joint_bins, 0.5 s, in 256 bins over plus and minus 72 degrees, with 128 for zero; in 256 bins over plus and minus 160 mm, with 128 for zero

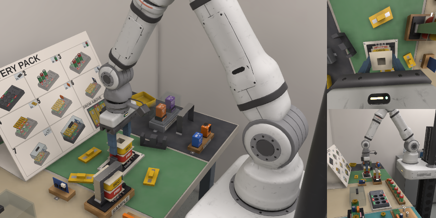R joints -3 29 124 0 27 -2, 484 22 68, -1 0 -100, -9 100 0, 55. Torso joints 555. Base. Camera -185 771 820, 48 -69 -54, -81 -58 2

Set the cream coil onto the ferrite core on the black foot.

128 130 128 128 126 128 119 128 128 128 128
